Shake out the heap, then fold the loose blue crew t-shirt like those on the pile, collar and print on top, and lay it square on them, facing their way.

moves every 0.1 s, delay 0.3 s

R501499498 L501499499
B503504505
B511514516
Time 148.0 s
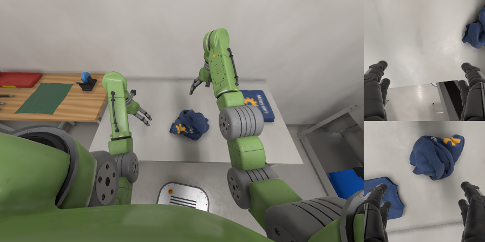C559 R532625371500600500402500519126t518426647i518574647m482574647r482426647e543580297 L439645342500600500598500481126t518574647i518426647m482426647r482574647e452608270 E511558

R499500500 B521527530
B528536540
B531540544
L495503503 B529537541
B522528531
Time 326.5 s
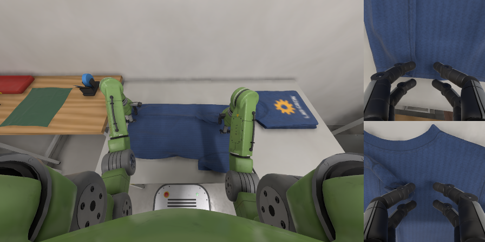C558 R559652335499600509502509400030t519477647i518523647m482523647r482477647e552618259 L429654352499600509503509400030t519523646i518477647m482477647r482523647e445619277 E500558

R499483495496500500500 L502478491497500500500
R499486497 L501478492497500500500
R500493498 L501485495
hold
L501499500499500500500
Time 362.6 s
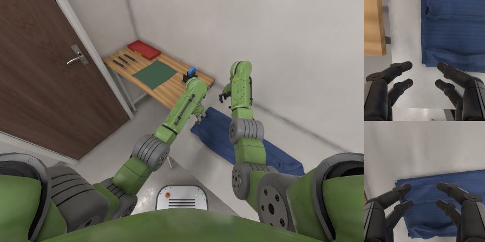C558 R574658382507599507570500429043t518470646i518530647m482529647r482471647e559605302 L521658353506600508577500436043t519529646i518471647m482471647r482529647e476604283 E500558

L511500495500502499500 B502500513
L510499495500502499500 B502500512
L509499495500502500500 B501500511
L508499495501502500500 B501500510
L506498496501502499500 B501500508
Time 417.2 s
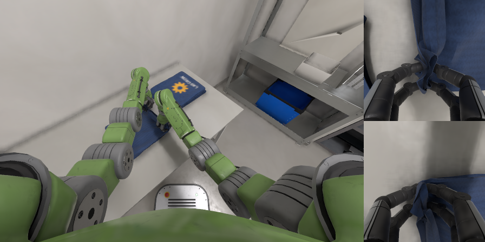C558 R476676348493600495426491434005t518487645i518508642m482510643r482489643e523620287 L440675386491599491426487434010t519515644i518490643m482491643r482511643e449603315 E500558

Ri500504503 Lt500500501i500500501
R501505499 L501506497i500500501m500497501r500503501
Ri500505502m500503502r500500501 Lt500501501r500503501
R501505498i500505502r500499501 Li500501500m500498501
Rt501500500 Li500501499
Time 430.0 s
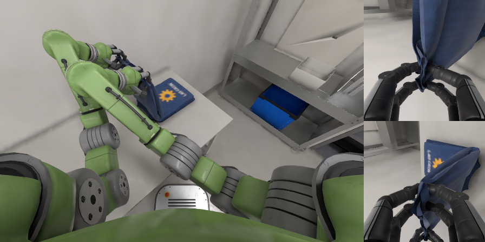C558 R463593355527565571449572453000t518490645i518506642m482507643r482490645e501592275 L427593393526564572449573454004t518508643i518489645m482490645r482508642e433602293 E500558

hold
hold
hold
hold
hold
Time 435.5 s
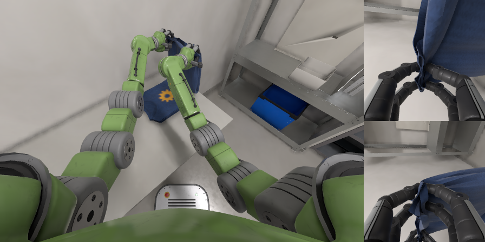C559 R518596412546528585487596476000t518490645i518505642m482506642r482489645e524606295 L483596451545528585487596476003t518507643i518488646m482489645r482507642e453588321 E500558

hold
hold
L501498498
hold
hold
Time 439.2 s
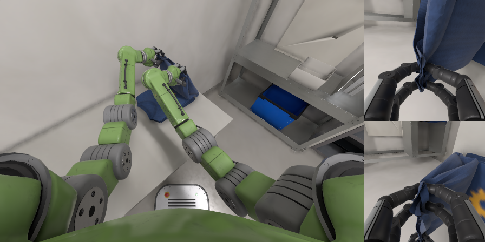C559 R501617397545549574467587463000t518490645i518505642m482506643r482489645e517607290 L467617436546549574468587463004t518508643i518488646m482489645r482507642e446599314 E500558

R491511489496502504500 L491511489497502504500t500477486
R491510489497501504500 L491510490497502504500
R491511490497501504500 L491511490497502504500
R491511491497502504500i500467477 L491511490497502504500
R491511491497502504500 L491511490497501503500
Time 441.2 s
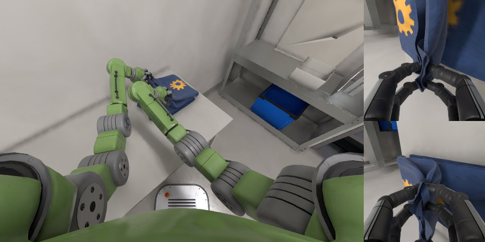C559 R481643379537574556443566450000t518490645i518506642m482507643r482489645e510608287 L447643418537574556443566451004t518508644i518489646m482490645r482508643e439605308 E500558

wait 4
Li500540472
hold
R500500497500500501500 L499499497500500501500
R497502495499501502500 L497501496499501502500
R495503493498501502500 L495503493499501502500
R493504493498501502500 L494504492498501503500
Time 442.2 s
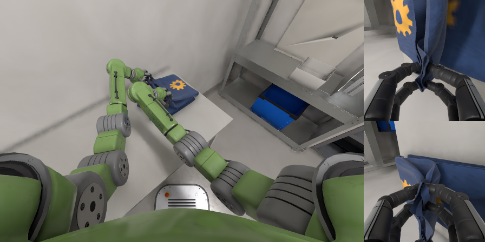C559 R480644378536575556442565450000t518490645i518506642m482507643r482489645e510608287 L446644418537575555442565450004t518508644i518489646m482490645r482508643e439605307 E500558

R493505492498501503500m500465476 L493505491498501503500
R493506492498501503500 L493504492498501503500
R494506492498501503500 L494505492498501503500
R493506492498501503500 L494505492498501503500
R493506492498501503500 L494506492498501503500r500465476
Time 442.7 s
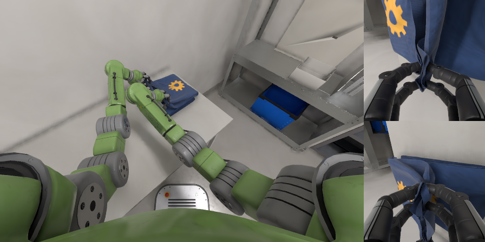C559 R476647375534578552439561449000t518490645i518506642m482507643r482489645e509608287 L442647414534578552439561449004t519509644i518489645m482490645r482508643e438606306 E500558

R493506492498501503500 L494506492498501503500
R494506492498501504500 L493506492498501503500
R494507492498501504500 L493506492498501504500
R494507493498501503500 L494507492498501504500
R494506493498501503500 L494507492498501503500
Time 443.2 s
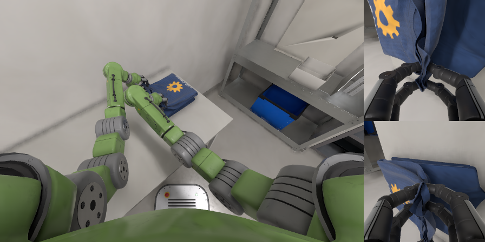C559 R472651371531582549435555448000t518490645i518506642m482507643r482490645e507608286 L438651411531581549435556448004t519509644i518489645m482490645r482508643e437607305 E500558

R494507493498501503500 L494507493498501503500
R494508492498501503500 L494507493498501503500
R494508492498501504500 L494508493498501503500
R495507493498501504500 L495508493498502503500
R496506494498501503500 L496506494498501503500
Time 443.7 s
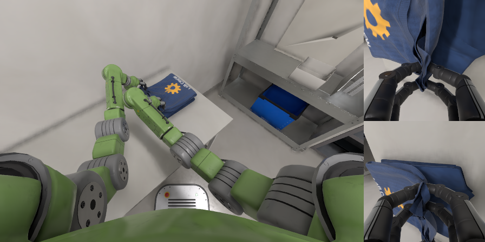C559 R468655368528585545431550448000t518490645i518506642m482507643r482490645e507609286 L434655408527585546431550448004t519509644i518489645m482490645r482508643e437609304 E500558

R497504496 L497503495
R499502497 L499501497499501501500
L501500498500501501500
L501499499
hold
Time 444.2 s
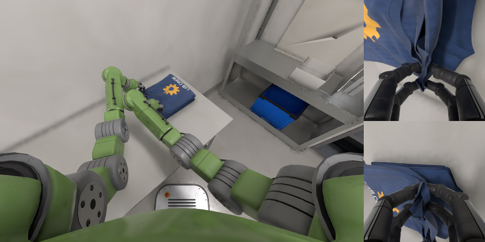C559 R466658366525587543429546448000t518490645i518506643m482507643r482490645e506610286 L432658405525587543429546447003t519509644i518490645m482491645r482508643e436609304 E500558

hold
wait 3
R500501498 L500500498
R499503497 L498502496
R498504496 L496504495
R497505496 L495505494
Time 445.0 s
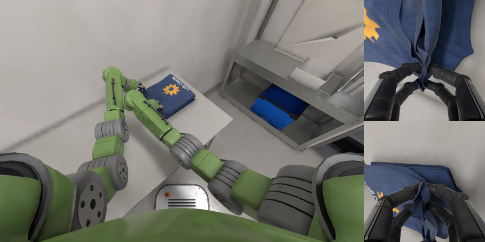C559 R466659366525587543429546447000t518490645i518506643m482507643r482490645e506610285 L432659405525587543428546448003t519509644i518490645m482491645r482508643e436609304 E500558

R496507496 L495506494
R496507495 L494507494
R496506495 L494507494499500500500
R496507495499500501500 L495506494
R497505496 L496505495
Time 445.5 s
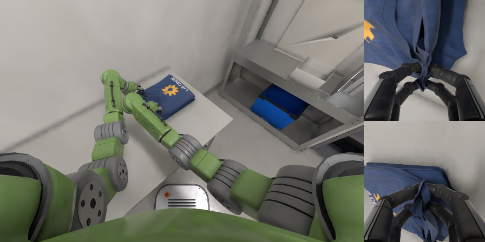C559 R464662364525587543429546447000t518490645i518506643m482507643r482490645e505610285 L429662404525587543428546448004t519509644i518490645m482491645r482508643e436611302 E500558

R498504497 L497505495
hold
hold
hold
hold
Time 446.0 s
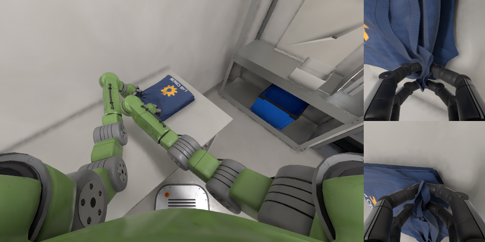C558 R461665363524587542428546447000t518490645i518506643m482507643r482490645e504611285 L427664402525587543429546447004t519509644i518490645m482491645r482508644e434612301 E500558

hold
R500500498500500500500t500526485i500469479m500467478r500537475 Lt500476485i500537475m500535476r500466478
R500499498t500512493i500485491m500483491r500521488 L499501497500500501500t500490494i500521489m500519489r500482491
Rt500491500i500510502m500509501r500494499 Lt500510501i500494500m500493500r500508501
R500499498t500480501i500524503m500523503r500481501 L499500497t499520502i500481502m500480502r500521503
R499498498t500479502i500527504m500526503r500478502 Lt499521502i500478502m500477502r500524503
Rt500486501i500518502m500519502 L500499498t500521502i500480501m500483502
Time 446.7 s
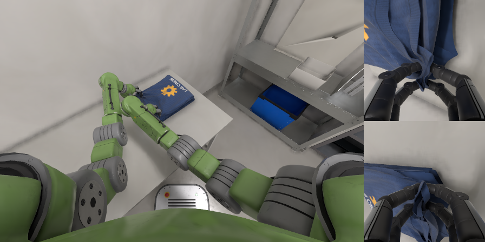C558 R461665363525587542429546447003t518488645i518507643m482508643r482489645e504611285 L426664401525587543429546447008t519512645i518489645m482490644r482509644e434612301 E500558

R501498499t500496501i500512502m500506501r500494501 L500500497t500518502i500493500m500494500r500507500
R501499499t500501500i500509501r500499500 Lt500517502i500500499r500501500
Rt500501500i500501500m500497499r500503499 Lt500515502i500503500r500499500
Rt500507499i500487498m500489498r500512498 Lt500509502i500501500m500502500r500498500
Rt500512497i500478495m500482495r500519495 Lt500498501i500508499m500509498r500491498
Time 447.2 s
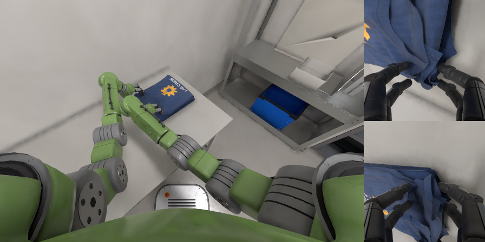C558 R461664362524587542428546447047t518469647i518532647m482532647r482469647e504610285 L426663401525587543429546447045t518528645i518467646m482469646r482532647e434612301 E500558

Lt500492499i500515497m500516496r500484496
Rt500506499i500491499m500492499r500508499 L500503498t500491499i500516496m500516496r500484496
Rt500502501i500499501m500499501r500501501 Li500508499m500508499r500491499
Rt500500501i500502502m500502502r500498502 Lt500498501i500502501m500502501r500498501
Rt500500501i500502502m500502502r500498502 Li500498502m500498502r500501502
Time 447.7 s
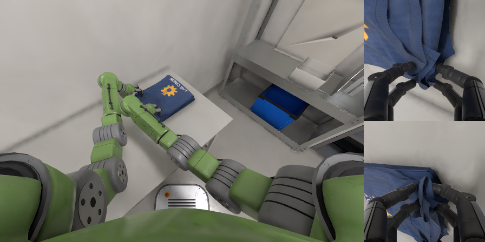C558 R461664362525587542429546447016t518481644i518513642m482515643r482487643e504610285 L426664401525587542428546447024t518521644i518481644m482483643r482518644e434612301 E500558

Rt500499501i500502502m500502502r500498502 Lr500502501
Ri500502501m500502501r500498501 Lt500500501i500498501m500498501r500502501
Ri500501501 Lt500501501m500498501
Li500498501r500502501
Lt500501501
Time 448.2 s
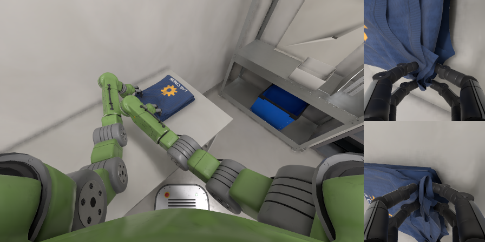C558 R461664362525587542428546447020t518480646i518516646m482518646r482484646e504610285 L426664401525587542428546447021t518518645i518481645m482483645r482517645e434612300 E500558

hold
Rr500499500 Lm500499501
R500499498t500497501i500504501m500503501r500496501 L500499499t500504501i500497500m500496501r500503500
R498499497t500491501i500511501m500510501r500489501 L499499498t500510501i500491501m500490501r500510501
R497498496t500487501i500516501m500515501r500485501 L497499496t500515501i500487501m500486501r500514501
R496498495500500501500t500489500i500514500m500513500r500486500 L495499494499500501500t500515501i500488500m500487500r500513500
R495498494499500501500i500509500 L494500492t500515501r500508500
R495498494r500496500 L494500492499500501500t500514502
R494498494499500501500 L495501493499499501500t500513501i500499500
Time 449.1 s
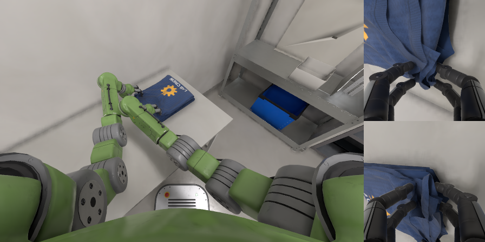C558 R460664361525587542428546447037t518472647i518525647m482526647r482474647e503610284 L425663400525587543429546447034t518523645i518473647m482474647r482527647e434612300 E500558

R495499493 L495498495t500501500
R495498493e498495499 L495498493499500501500t500496500
R496498493499499501500e498495499 L495496493e498502499
R495498494499499502500 L495496494500500502500
R496499494499500502500 L495499494499500502500
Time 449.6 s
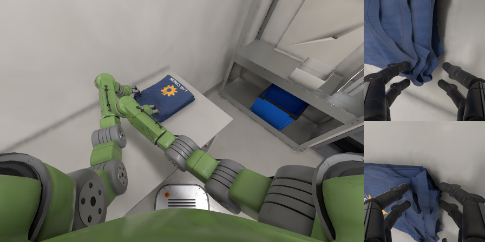C559 R457663358523588541428544447052t518466647i518534647m482534646r482466647e502609283 L422664397523588541428544446057t518538647i518465647m482466646r482534647e433613298 E500558

R495496494500500502500 L495497494499500502500
R495498494499500502500 L495498494499499502500
R495499493499499502500 L495498493499499502500
R495498493499499502500 L495498494499500502500
R495498493 L495498494499500502500
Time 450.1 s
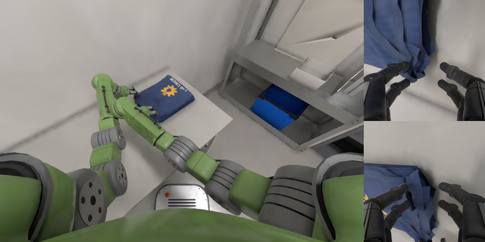C559 R453663356520589540427541445052t518466647i518534647m482534646r482466647e501609282 L418663394520589540427541445053t518535647i518465647m482465646r482534647e433615297 E500558

R495498494499500502500 L495498494
R497499495 L496498494499500501500
R498499496 L498499495499500501500
R499498497500500501500 L499499497
hold
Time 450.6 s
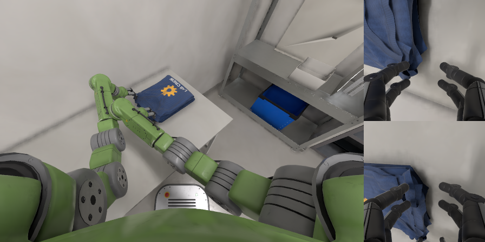C558 R450662353517591538426538444052t518466647i518534647m482534646r482466647e501609282 L415662391517591539426538444053t518535647i518465647m482465646r482534647e432615296 E500558

hold
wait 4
L501499500
hold
hold
hold
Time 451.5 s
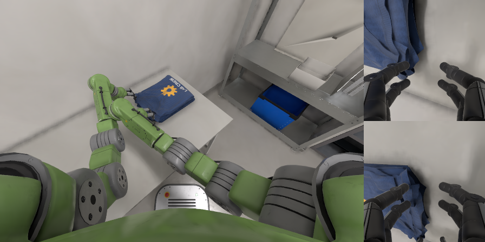C558 R449662352516591538426537444052t518466647i518534647m482534646r482466647e501609281 L414662391517591538426537444053t518535647i518465647m482465646r482534647e432615296 E500558

R503494497t500496500i500505500m500504500r500496500 L500493494501500501500t500504500i500496500m500496500r500505500
R506488495501500500500t500490500i500510500m500510500r500490500 L498487489502500501500t500510500i500490500m500490500r500510500
R510481492502500500500t500485500i500515499m500515500r500485500 L496481483502500501500t500515500i500485500m500485500r500515500
R514477490503500500500t500483500i500517499m500518500r500483500 L495477479503500500500t500517500i500482500m500483500r500517500
R516476489503500501500t500483500i500518500m500518500r500482500 L496475477503501500500t500516500i500482500m500482500r500518500
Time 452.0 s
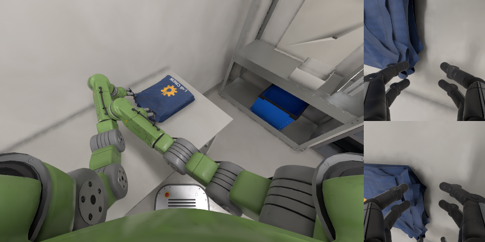C559 R450660351516591539426537444061t518461647i518538647m482538647r482462647e502609280 L414660389516591539426537444061t518539647i518462647m482462647r482538647e433616293 E500558

R517477489503500500500 L496476477503501501500m500488500
R518478490503500500500 L497477477502500501500
R519479491503500500500 L498479477502499500500
R522481491503499499500 L499480477503499500500
R524481490503498499500 L500480477503498500500
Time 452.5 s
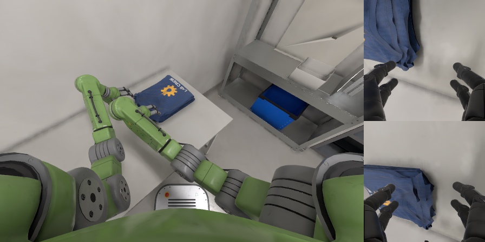C558 R457649347515589543426539446104t518440647i518560647m482560647r482440647e507612276 L411649379515589544425539447104t518560647i518440647m482440647r482560647e433618286 E500558

R526481490503498499500 L500480476503498500500
R527482491503499499500 L502481476503498500500
R529483492503499499500 L503483476503498500500
R530484493503498499500 L503485477502498499500
R526488494 L503487481502498499500
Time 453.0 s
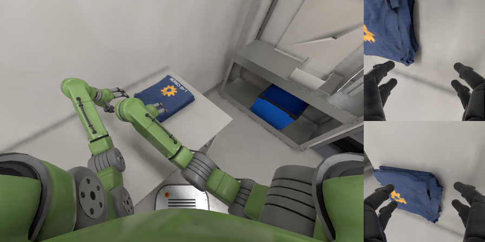C558 R470638343513586549427542446105t518439647i518561647m482561647r482439647e518615269 L410638366513586550427542446105t518560647i518439647m482440647r482561647e435619275 E500558

R520492495502499499500 L503491486
R511495497 L502495492
L501498497500500500500
hold
R501500500
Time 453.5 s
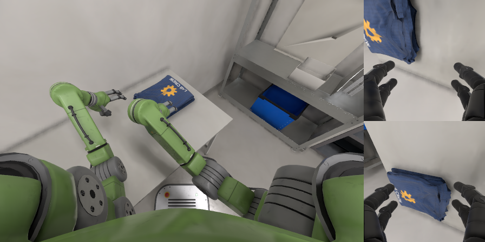C558 R481633340512584553429545445105t518439647i518561647m482561647r482439647e526616264 L411633358512584553429544446105t518560647i518439647m482440647r482561647e437620268 E500558

Rt500504500i500499500m500498500r500502500 L501499500t500496500i500502500m500502500r500498500
R501500501499501501500t500510500i500493500m500492500r500507500 L502499503t500491500i500508500m500508500r500493500
R499501504t500512500i500489500m500488500r500511500 L504500507499500501500t500488500i500511500m500511500r500489500
R497503508498501501500i500489500m500488500r500511500e495494507 L506502512497501501500i500511500m500511500r500489500e500500505
R496505510496500501500t500505500i500489500m500488500r500511500 L506503516496501500500i500511500m500511500r500489500e497497518
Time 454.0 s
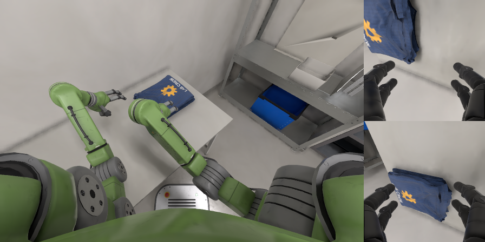C558 R481633341512584552429544446099t518444647i518559647m482558647r482442647e526616265 L411633359512584553429545446098t518556647i518442647m482442647r482558647e438620269 E500558

R495505511496500501500t500503500i500489500m500488500r500511500 L507504518496501500500t500497500i500511500m500511500r500489500e497496519
R495506511497501501500t500504500i500489500m500488500r500511500 L507504518497501501500t500496500i500512500m500512500r500489500e498495517
R496504510497501501500t500506500i500489500m500488500r500512500 L508503518497501501500t500494500i500512500m500512500r500488500
R497505509496501501500t500508500i500488500m500488500r500512500 L508504517497500501500t500492500i500512500m500512500r500488500
R496505510497501501500t500509500i500488500m500488500r500512500 L508504516497500501500t500491500i500512500m500512500r500488500
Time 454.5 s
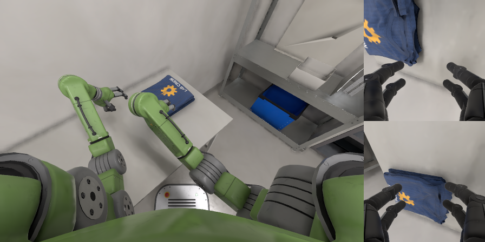C558 R478635346512587547428540444071t518454647i518541647m482539647r482459647e522614269 L414635367512587547427540444071t518546647i518459647m482460647r482541647e436617276 E500558

R496507510497500501500t500512500i500487500m500488500r500513500 L508505516497501501500t500488500i500512500m500512500r500487500
R496506510497500501500t500512500i500487500m500488500r500513500 L508505517497501501500t500488500i500513500m500513500r500487500
R496506510496501501500t500512500i500488500m500493500r500512500 L508506517497501501500t500487500i500512500m500511500r500488500
R496507509496501501500t500512500i500493500m500494500r500506500 L508505516497501501500t500487500i500506500m500506500r500494500
R496507509497501501500t500512500i500495500m500496500r500504500 L508505516497501501500t500495499i500503499m500503499r500497499
